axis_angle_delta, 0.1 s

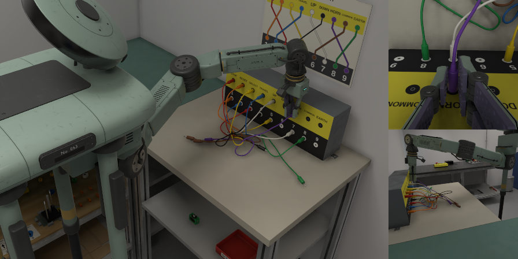R 871 -123 148, 15 0 -99, 0 100 0, 12. Base. Camera -312 -833 997, 57 58 -58, 73 -68 3

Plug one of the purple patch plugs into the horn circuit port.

position: 0.0 0.0 -0.1; rotation: -0.11 -0.94 -0.31 0.1; gripper: 2.7
base: 0.0 0.0 0.0
